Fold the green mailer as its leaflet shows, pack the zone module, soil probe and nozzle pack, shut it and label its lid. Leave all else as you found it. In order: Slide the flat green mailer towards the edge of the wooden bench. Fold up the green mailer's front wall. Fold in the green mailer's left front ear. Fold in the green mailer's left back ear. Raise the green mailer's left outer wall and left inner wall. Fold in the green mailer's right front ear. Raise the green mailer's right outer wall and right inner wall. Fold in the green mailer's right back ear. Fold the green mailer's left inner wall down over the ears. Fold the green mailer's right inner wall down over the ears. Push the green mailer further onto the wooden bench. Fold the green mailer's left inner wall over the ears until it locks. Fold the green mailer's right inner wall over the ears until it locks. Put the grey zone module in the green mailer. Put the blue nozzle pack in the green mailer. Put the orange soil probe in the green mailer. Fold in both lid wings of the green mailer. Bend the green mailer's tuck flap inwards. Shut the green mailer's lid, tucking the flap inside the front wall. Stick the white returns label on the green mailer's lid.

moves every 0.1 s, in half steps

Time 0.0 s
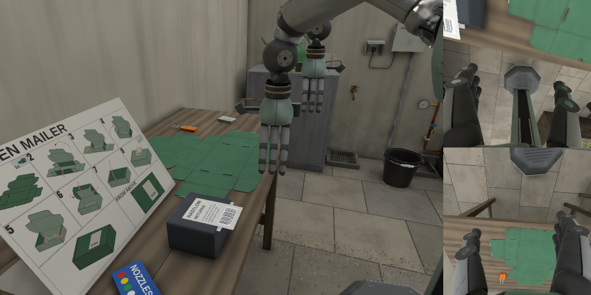C526 R575569482501600500480500402126t500425645i523574647m500574647r477574647e622472533 L531579404500600500520500598126t500576645i523426647m500426647r477426647e559479340

R502498498 L502498498
R502492500 L502492498
R502478500e498482498 L502480500e499484504
R502462498e496466499 L504464499e499466504
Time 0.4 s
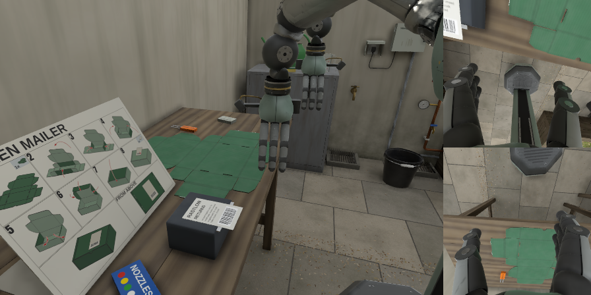C526 R575565482501600500480500402126t500425645i523574647m500574647r477574647e622471533 L531576404500600500520500598126t500576645i523426647m500426647r477426647e560478340

R503454497e495458497 L504454499e498458502
R503456497e498458498 L503454497e498460502
R502462498e495462497 L502462498e497464505
R502478500e493476497 L502480498e497478505
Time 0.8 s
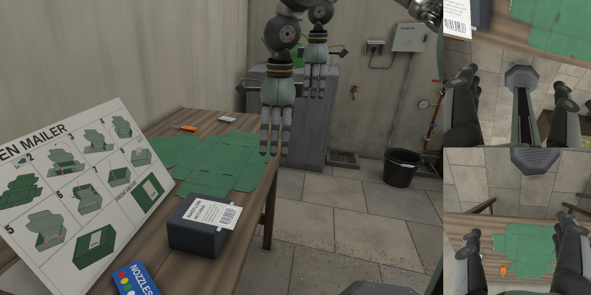C526 R575557482501600500480500402126t500425645i523574647m500574647r477574647e622461533 L531567404500600500520500598126t500576645i523426647m500426647r477426647e560468340

R502494500
hold
L502498500
hold
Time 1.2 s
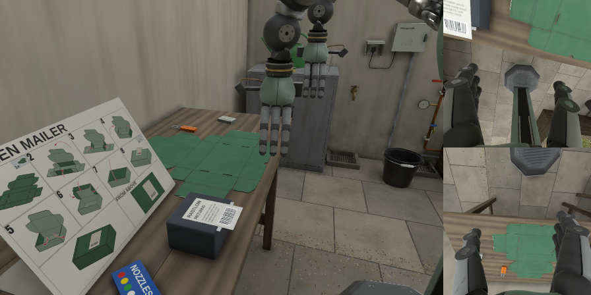C526 R575557482501600500480500402126t500425645i523574647m500574647r477574647e622460533 L531567404500600500520500598126t500576645i523426647m500426647r477426647e559467341

hold
B503499498
B512496492
B524493485
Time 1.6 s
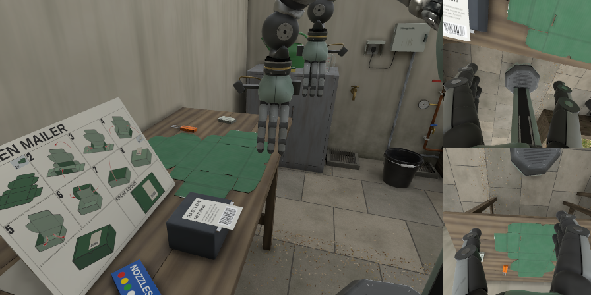C526 R574556484500600501479501402126t500425645i523574647m500574647r477574647e621460534 L529567407500600500521500598126t500576645i523426647m500426647r477426647e557467343

B534490479
B540487475
B543486473
R504498501 L504496501 B542486473
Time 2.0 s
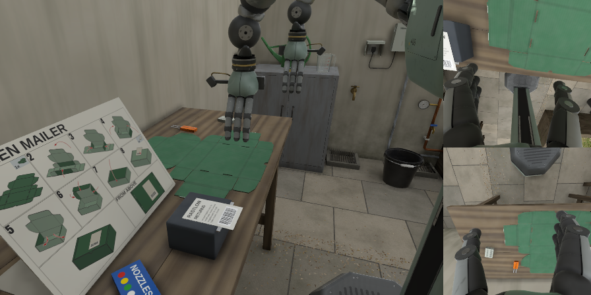C526 R562557502501600500471500404126t500425645i523574647m500574647r477574647e615461546 L511568429501600500529500596126t500576645i523426647m500426647r477426647e537468360

B537488476
B529491481
B519494487
B508497494
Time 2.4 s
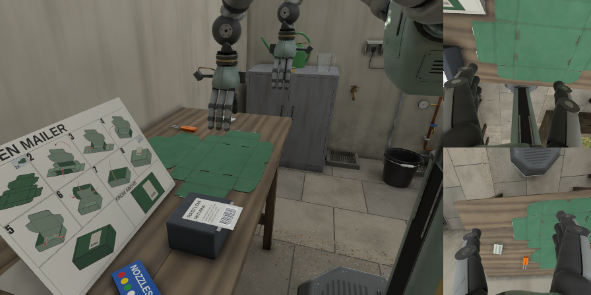C526 R558557513501600500466500406126t500425645i523574647m500574647r477574647e612460556 L503567442500600500534500594126t500576645i523426647m500426647r477426647e523467374

hold
hold
hold
hold
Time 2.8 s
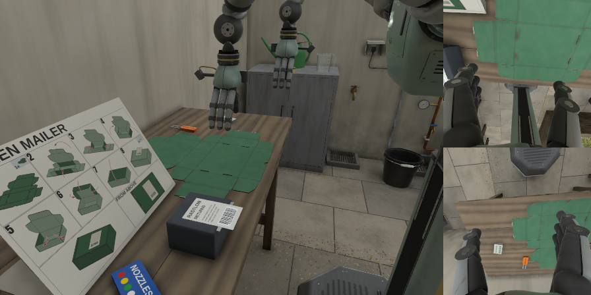C526 R559556512500600500466501406126t500425645i523574647m500574647r477574647e612460557 L504567442500600500534500594126t500576645i523426647m500426647r477426647e522467375

hold
hold
hold
hold
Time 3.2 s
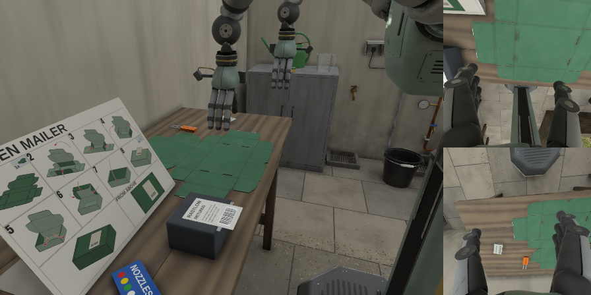C526 R558557513501600500466500406126t500425645i523574647m500574647r477574647e612460557 L503567442500600500534500594126t500576645i523426647m500426647r477426647e522467375

R484506503507486505500t500501500i500499500m500499500r500499500 L487504499507486505500t500498500i500502500m500502500r500502500
R461518510514472507500t500505500i500495500m500495500r500495500 L468510503514472507500t500495500i500505500m500505500r500505500
R452524512516468507500t500508500i500492500m500492500r500492500 L460514502516468507500t500492500i500508500m500508500r500508500
R450522513516468507500t500507500i500499500m500499500r500499500 L460514502516468507500t500496500i500505500m500505500r500505500
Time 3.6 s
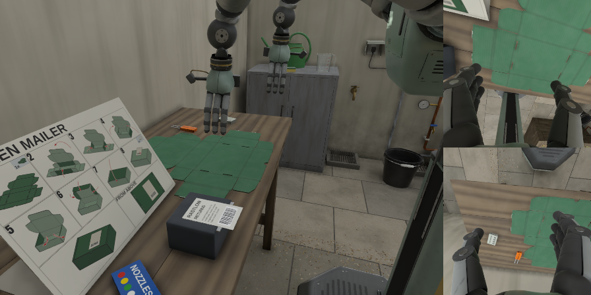C526 R550561516496599509485508401119t500431645i523567647m500567647r477567647e606460554 L496570443495600509515492599119t500569645i523433647m500433647r477433647e521471371

R453520512516468509500t500507502i500497501m500497501r500497501 L462512502518466508500t500497500i500504500m500504500r500504500
R458518513516468509500t500498500i500499500m500499500r500499500e466498476 L466510503516468509500t500498500i500503500m500503500r500503500
R458520513516468509500t500500499i500496499m500496499r500496499 L466510503516468509500t500497500i500503500m500503500r500503500
R456520513516468509500t500501499 L464510504516468509500t500497500
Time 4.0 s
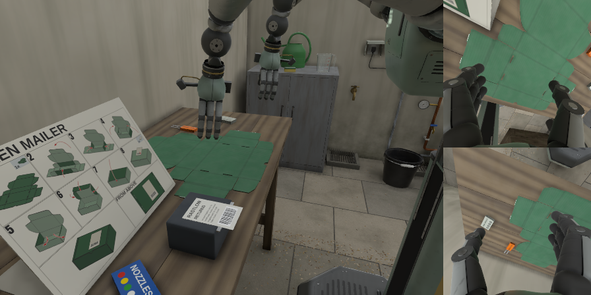C526 R540565519488598518506519402116t500432646i523566647m500566647r477566647e598461549 L488572445487598517494482598113t500567645i523436647m500436647r477436647e520476365

R456522513516468509500t500503499i500497499m500497499r500497499 L464512504516468509500t500496501i500502500m500502500r500502500
R456522515516468509500t500507501i500496501m500496501r500496501e478532503 L464514506516468509500t500500499i500500499m500500499r500500499
R456522515516468509500t500518503i500490502m500490502r500490502 L466512505516468509500t500499500i500500499m500500499r500500499
R457520517514468509500t500500499i500501500m500501500r500501500e485534505 L468510505516468509500t500500499i500499500m500499500r500499500
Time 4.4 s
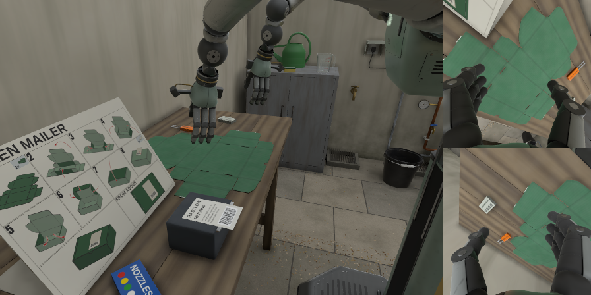C526 R528571523476593526531533411098t500443647i523558648m500558648r477558648e593466548 L479576446474593525469467589110t500565645i523438646m500438646r477438646e519481362

R456520515514468509500i500503499m500503499r500503499e488540509 L468510505516468507500
R456520515517468511500t500492498 L468510505516468507500
R456520515517468511500e491528504 L468512505516468509500
R456520515516468509500e494538509 L466512503516468509500
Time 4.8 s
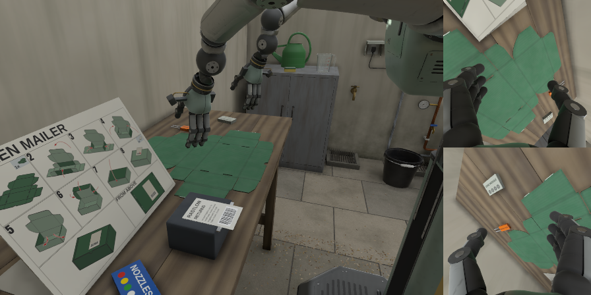C526 R518576527463588529549545425109t500436645i523563646m500563646r477563646e591472549 L471578448463588529451455575110t500565645i523437647m500437647r477437647e519486360

R456522515516468509500e496540511 L466512505516468509500
R456522515516468509500e498534509 L464512506516468509500
R457520517516468509500e503540514 L462514502516468509500
R457518517514468509500e508540517 L453514498516468509500
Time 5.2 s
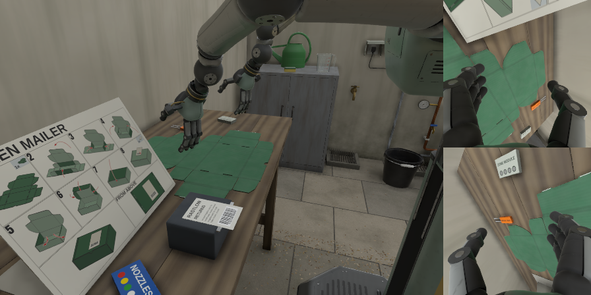C526 R507581531451582529562556445110t500436645i523563646m500563646r477563646e591481552 L461582448451582528438444554110t500565645i523437647m500437647r477437647e518492361

R456520515514466509500e507540515 L445516493516468509500
R456520515516466509500e509542514 L438518489516468509500
R457522517516468509500e506538511 L432520488516468509500
R458518515514470509500e508532509 L436518489514470507500
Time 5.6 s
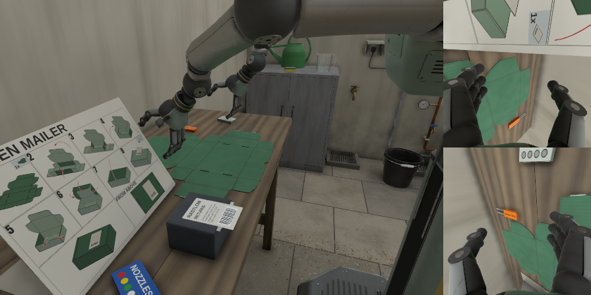C526 R498585534441577525569564466110t500436645i523563646m500563646r477563646e593489555 L448585447441576525431436533110t500565645i523437647m500437647r477437647e517499364

R475510509509480506500e503524505 L463512491509482504500
hold
hold
hold
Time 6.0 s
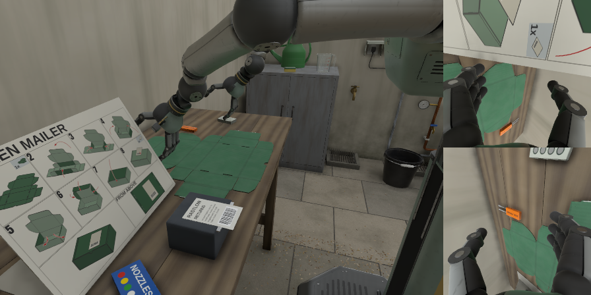C526 R495587536437574523570567475110t500436645i523563646m500563646r477563646e594491556 L443587446437574523430433525110t500565645i523437647m500437647r477437647e517501365

hold
hold
R502500500
hold
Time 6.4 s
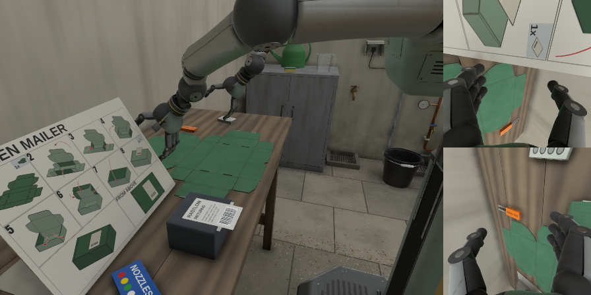C526 R494587536437574523570567475110t500436645i523563646m500563646r477563646e594491556 L443587446437574523430433525110t500565645i523437647m500437647r477437647e517501365

R503498497
hold
hold
hold
R498520500 L496520501
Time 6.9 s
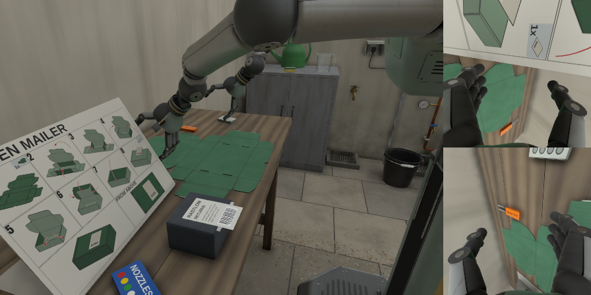C526 R495587535437574523570567475110t500436645i523563646m500563646r477563646e594491556 L443587446437574523430433525110t500565645i523437647m500437647r477437647e517501365

R494544501 L490542502
R492554500 L490552502
R492550500 L491548504
R496542499e492544493 L494538501
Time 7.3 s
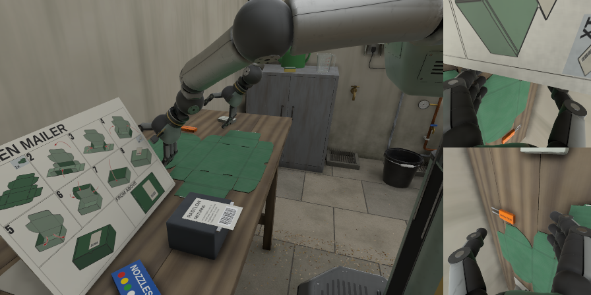C526 R493598536437574523570567475110t500436645i523563646m500563646r477563646e591498554 L441598447438575523430433525110t500565645i523437647m500437647r477437647e517508369

R500534498e498540498 L500528500
R504526499 L505524497
R505518497 L507518496
R513510495 L513510493
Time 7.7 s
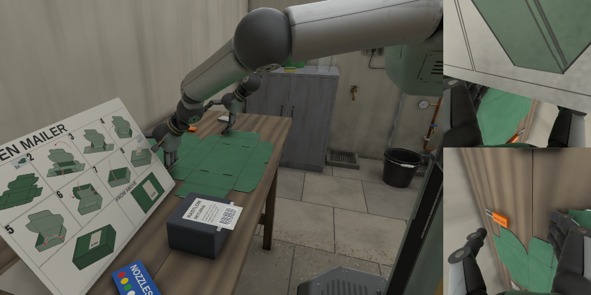C526 R492604536437574523570567475110t500436645i523563646m500563646r477563646e591504553 L441603447437574523430433525110t500565645i523437647m500437647r477437647e518511370

R519508494 L519508492
R521506493 L521506492
R521506493i500504500r500503500 L521506492i500497499m500497499r500497499e500496498
R527504490m500504500r500504500 L525504491498500500500i500496499m500496499r500496499
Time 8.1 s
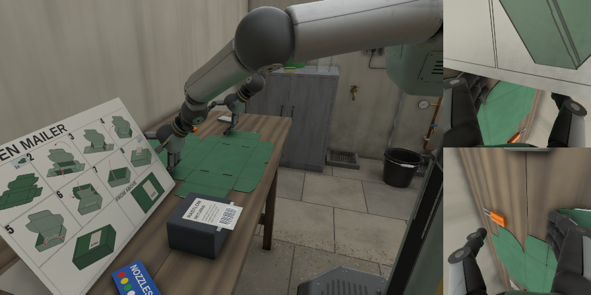C526 R496604534437574523570567475107t500436645i523559647m500560647r477560647e592504555 L444603446437574523430433525107t500565645i523440647m500440647r477440647e518510368

R532504489i500506499m500505499 L530504487i500495499m500495499r500495499
R540506487i500507499m500506499r500505499 L538504486i500494499m500494499
R544506485r500506499 L543504483r500494498
R548506484i500508498m500507499r500507498 L547504482i500494498m500494498r500494498
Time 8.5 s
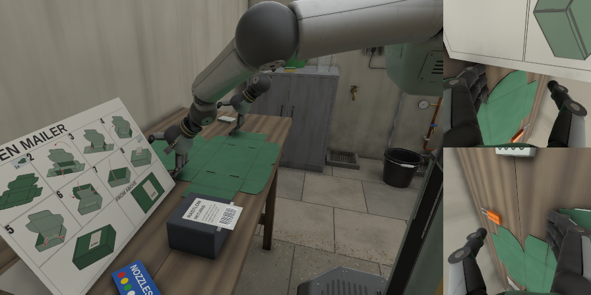C526 R503604532437574523570567475107t500436645i523560648m500560647r477560648e596503557 L451603443437574523430433525108t500565645i523439647m500439647r477439647e518509364

R548506484i500509498 L547506482i500494498m500494498r500494498
R548506484r500507498 L546506484i500494498m500494498
R550506483i500508498m500507498 L548506484i500494499m500494499r500494499
R550508483i500509497m500507498r500506498 L547506482
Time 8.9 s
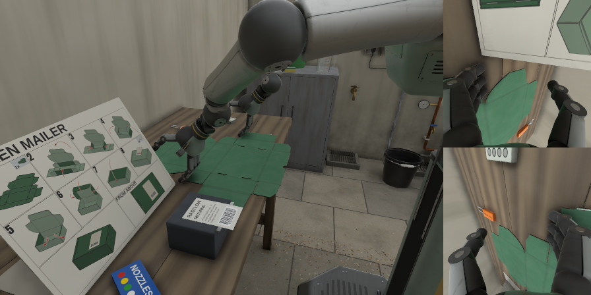C526 R512604528437574523570567475108t500436645i523561647m500562647r477562647e600503560 L460603440437574523430433525109t500565645i523438646m500438646r477438646e519508358

R550508483m500507498e526516515 L547506482m500494499
R550508483m500507498e527520513 L547506482
R550508483 L547506482i500495499
R548506484i500508498m500507498r500505499 L547508482
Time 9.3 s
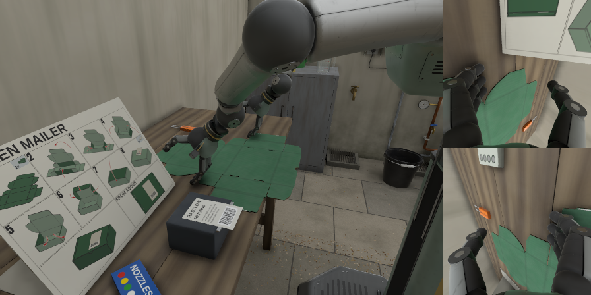C526 R521604525437574523570567475109t500435645i523563646m500562647r477563646e606506562 L469603436437574523430433525110t500565645i523437646m500437646r477437646e520508353

R548508484 L548508484
R544508487 L544508485e504502491
R538508488 L536506486e502500489
R529508490 L529506490e503504493
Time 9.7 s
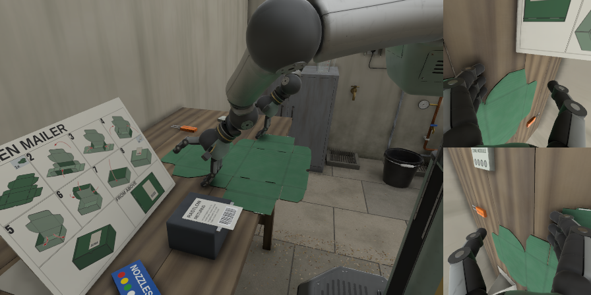C526 R529604522437574523570567475110t500435645i523563646m500563646r477564646e609506564 L477603434437574523430433525110t500565645i523437647m500437647r477437646e521508350

R521504492 L521506492r500495500e502502498
R507492494500500498500 L509496496
R494476493497500495500t500502500i500501500m500501500r500499500 L502486500500500498500t500498501i500499500m500499500r500499500
R484468475493500487500t500505500i500491501m500492501r500492501 L501476504499500494500t500494500i500507500m500507500r500506499
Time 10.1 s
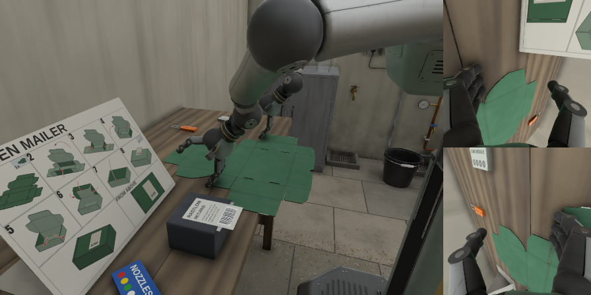C526 R530602521439576522571565474114t500436645i523568645m500567645r477566646e609505564 L479602433438575523430434525113t500565645i523434646m500434646r477434647e521507349

R482470455491500475500t500509500i500486501m500487501r500488501 L504470507496500491500t500491500i500512501m500512501r500511500
R480474445491500467500t500510500i500486501m500486501r500487501 L510470510495500487500t500490500i500513500m500513500r500511500
R482474443491500465500i500488500m500488500r500488500e415466448 L515468513494500483500i500512500m500512500r500511500
R484476442489500466500i500488500m500489500r500488500 L521470514494500481500t500495500i500511500m500512500r500511500
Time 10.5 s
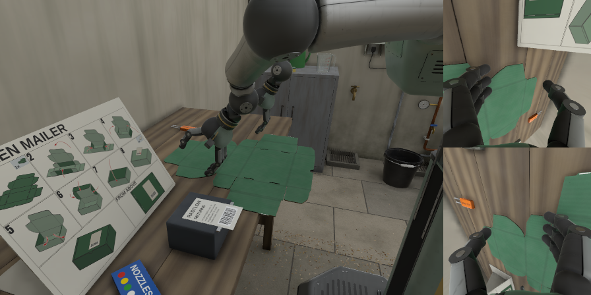C526 R526596510456589515583546470089t500445645i523552646m500552647r477551647e594500556 L481596435446581520424442528089t500555645i523448646m500448646r477448647e520503352

R484476446489500468500t500504500i500495500m500495500r500496500 L521470514494500481500t500495500i500511500m500512500r500511500
R493486467493500479500t500506500i500495500m500495500r500496500 L516480509496500489500t500493500i500512500m500512500r500511500
R499494488t500509500r500497500 Lt500492500i500512500m500511500r500512500
Rt500501500i500497500m500497500 Lt500491500i500505500m500505500r500505500
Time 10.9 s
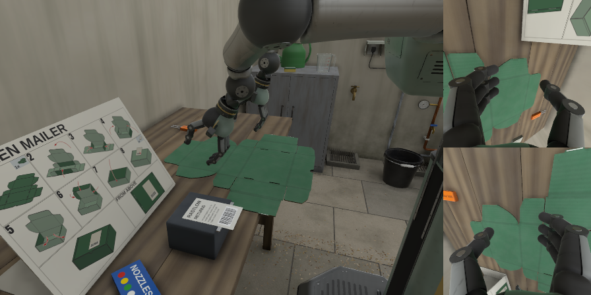C526 R524593503471595510590531468077t500450645i523544646m500545647r477545647e585496549 L484592437453586518419450530069t500549645i523462646m500462646r477461647e519500355

Rt500511500i500492500m500492500r500491500 Lt500490500i500505500m500505500r500505500
Rt500501500i500499500m500499500r500499500 Lt500490500r500504500
Rt500503500i500501500 Lt500490500
Lt500494499i500505499m500505499r500505499
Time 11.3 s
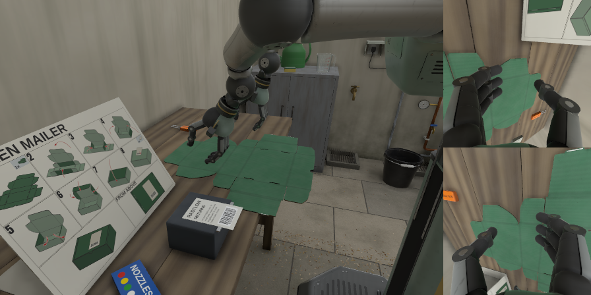C526 R524593503471595510590531468069t500455645i523541646m500542647r477541647e586496549 L484592437453586517419450529054t500539645i523466647m500467646r477466647e519500355

Lt500499500i500501500m500501500r500501500
L504498499t500498500
R502498500
Lm500499500
hold
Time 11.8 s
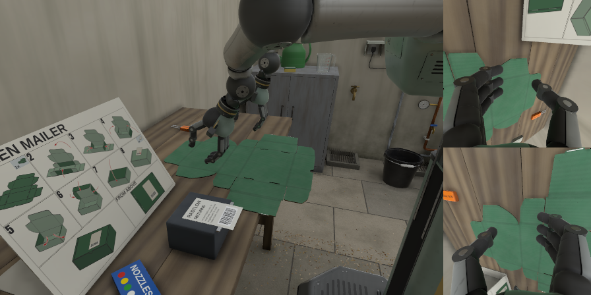C526 R524593503471595510590531468070t500455645i523542646m500543647r477543647e586496549 L484592437453586517419450530050t500535645i523468646m500468646r477467647e519500355

B496501500
B483502499
B468504499
L511492496500500500500 B457505499
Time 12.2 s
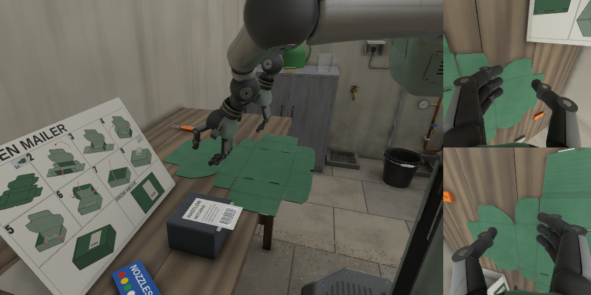C526 R528594501472595510590530468070t500455645i523542646m500543647r477543647e592496546 L489593435453587517418450530050t500535645i523468646m500467646r477467647e525500352

B456505498
B463505498
B479503499
L487510505
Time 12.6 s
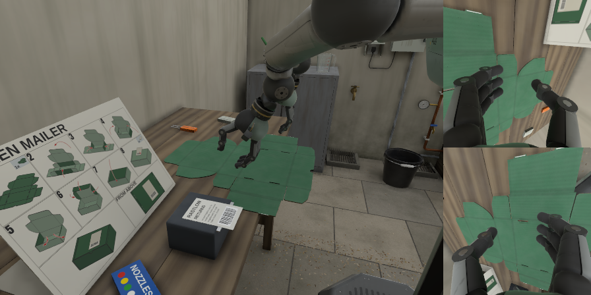C526 R547592492470595511589532468070t500455645i523542646m500543647r477543647e607496539 L507590427453586518419449530050t500535645i523468646m500467646r477467647e539500346

hold
hold
hold
hold
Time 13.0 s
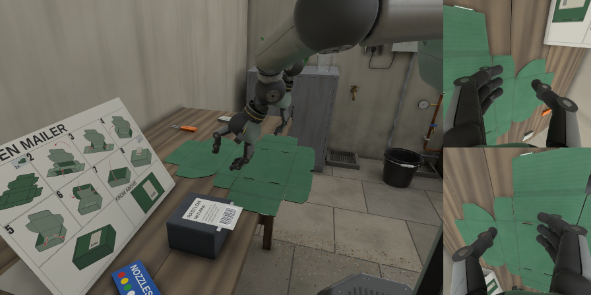C526 R542594494471595510589530467070t500455645i523542646m500543647r477543647e606497540 L502593429454587517418451530050t500535645i523468646m500467646r477467647e538500346

hold
hold
hold
hold
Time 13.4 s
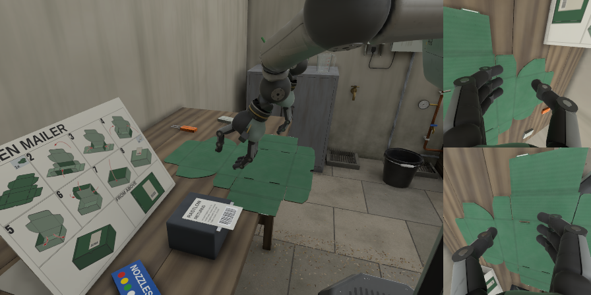C526 R544593493471595511589531467070t500455645i523542646m500543647r477543647e606496540 L504592428453587518419450530050t500535645i523468646m500467646r477467647e538500346

hold
R489510476496500493500t500503499i500496500m500496500r500497500 L548502506
R472522453495500485500t500504499i500495500m500495500r500495500 L592506511
R464530444494500481500t500505500i500495500m500495500 L603512513
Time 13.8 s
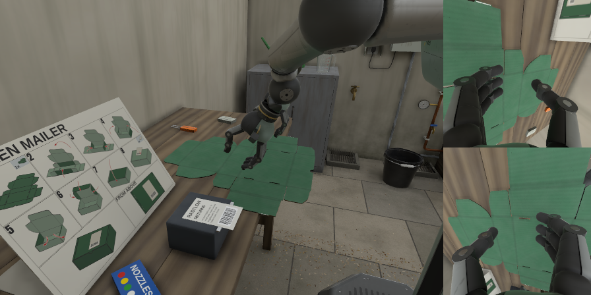C526 R541596489476597508591525467066t500457645i523540646m500540647r477540647e601498535 L514593429453587518419450530050t500535645i523468646m500467646r477467647e538501348

R462532445494500481500t500505500i500496500m500495500r500495500 L601512513
R462530447494500483500t500501500i500499500m500499500r500499500 L604512517e493508565
R467528450492502483500t500507500i500496500m500496500r500496500 L604512519e492482590
R469528451493502485500t500501500i500499500m500499500r500499500 L606510518e498460615
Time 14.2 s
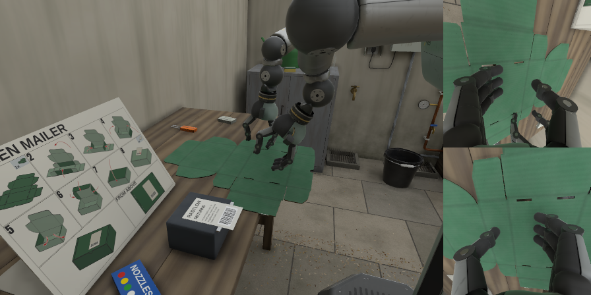C526 R532603477491600504593510465058t500461645i523537646m500537647r477537647e590503519 L536596432453587518419450530050t500535645i523468646m500467646r477467647e537502362

R472528457495500487500t500503500i500498500m500498500r500498500 L605510514e511452630
R481524467496500489500t500501500i500500501m500501500 L603512515500500500500e524454644
R488520480i500500501m500501500 L599516512e542458651
R494518491500500498500i500501500m500501500 L585524506e548476631
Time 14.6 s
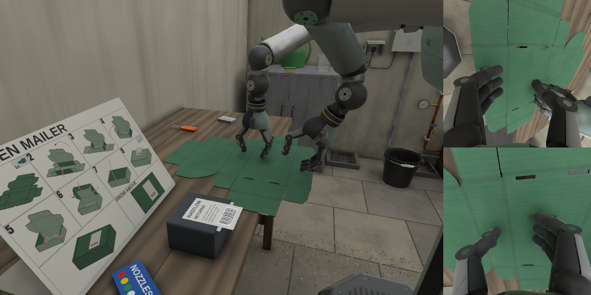C526 R527609469499600500594501465055t500463645i523536647m500536647r477535647e584508507 L558599435453586518419449530050t500535645i523468646m500467646r477467647e542492394

R499518494500500498500i500500499m500499500 L566534502e543504597
R499518496m500499500 L543544499
R502518498 L523550495
R500516498 L509552494
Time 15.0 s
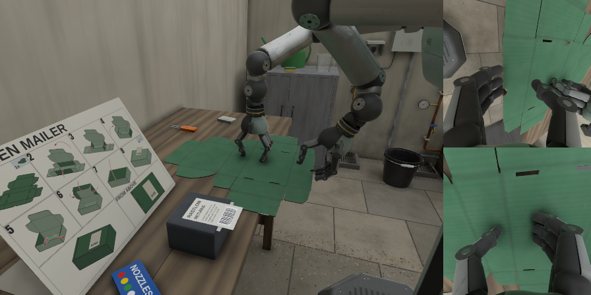C526 R527613469500600500594500465055t500463645i523536646m500536646r477535647e583510504 L568609435453586518419450530050t500535645i523468646m500467646r477467647e549497409

R502522498t500499500r500501500 L500548498e490550482
R502522498t500499500r500499500 L483528506
Ri500499501 L470504511
Rr500500501 L468484511
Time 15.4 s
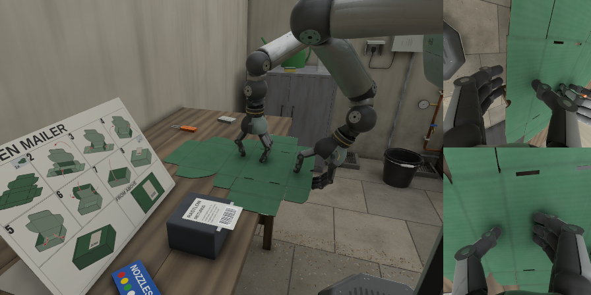C526 R527613469500600500594500465055t500463644i523536646m500536646r477536646e583510504 L565615436453586518419450530050t500535645i523468646m500467646r477467647e547503405

R502522498m500499501 L475472509
Rt500499501 L481460506
L481452506
Ri500498502 L473452508
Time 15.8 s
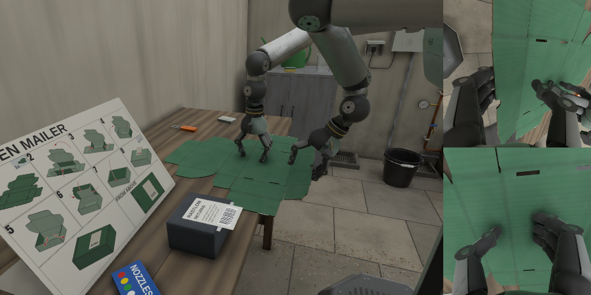C526 R527613469501600500594499465055t500463645i523536646m500536646r477536646e583510503 L561607438453587518419450530052t500535645i523465647m500465646r477465647e545495401

L468456511
L462462514m500504500r500504499
Rt500499501m500499501 L457470517i500504500
L451478519i500505500m500505500r500505499
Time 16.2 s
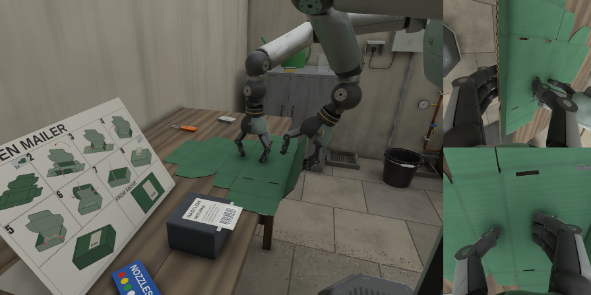C526 R526613469501600500593499464055t500463645i523536647m500535647r477535647e582510503 L554600440454587518419450531053t500535645i523464647m500464647r477464647e543488395

L449490519m500506500r500505500
Ri500499501 L452500516i500505499r500505500e493494479
L456506515r500505500e495500485
L460514515m500504500e496508491
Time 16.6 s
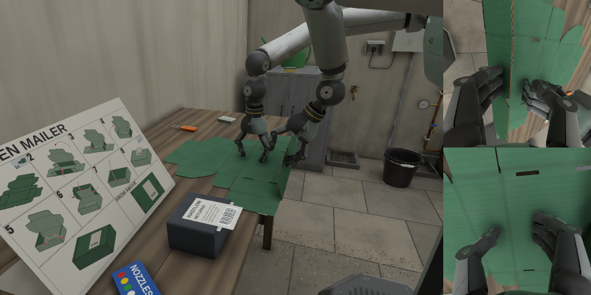C526 R526613469501600500593499464055t500463645i523536647m500536647r477535647e582510503 L545599444454587518419451531050t500535645i523467646m500467647r477467647e541486390

L462518512i500503500
L475512507i500503500
Li500501500
hold
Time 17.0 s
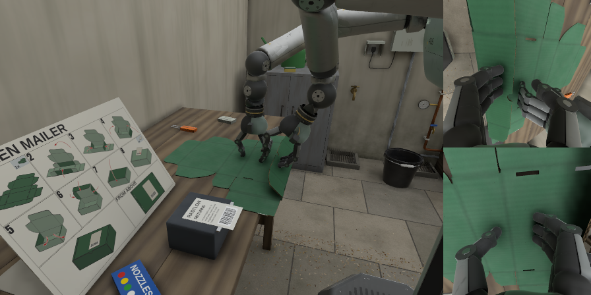C526 R526613469501600500593499464055t500463645i523535647m500535647r477535647e582510503 L541601445454587518419451531051t500535645i523469646m500466647r477467647e541488389

L492500502
L503484497m500505499
Rr500501500 L514466491i500500501
Rt500498500 L521454485i500499500
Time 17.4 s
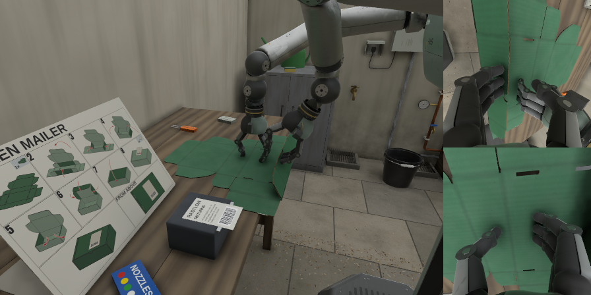C526 R526613469501600500593499464055t500463645i523536647m500536647r477535647e583510503 L543596444454587518419450531048t500535645i523469647m500469646r477469647e541485388

Ri500499500 L522448479i500498500
L518446472m500501500r500501500
L513448467m500499500r500499500
L508468478m500497500r500497500e505468487
